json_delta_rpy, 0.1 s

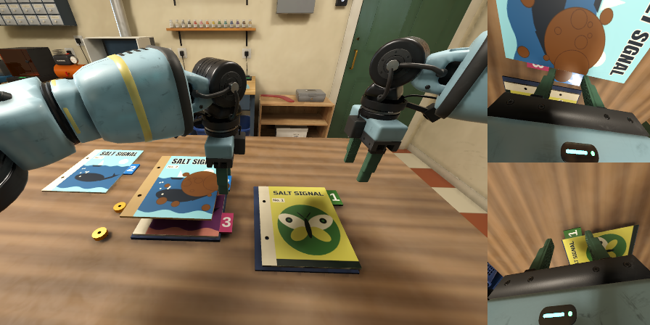R 564 -306 99, 1 0 -100, -99 16 -1, 60. L 589 -14 70, 1 0 -100, 99 -16 0, 49. Base. Head -7 34. Camera 242 -12 351, 82 -11 -56, -13 -99 0

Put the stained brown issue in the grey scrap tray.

{"left": {"grip": 0.36}, "base": {"forward": 1.6, "left": 7.0, "turn_left": -0.1}}
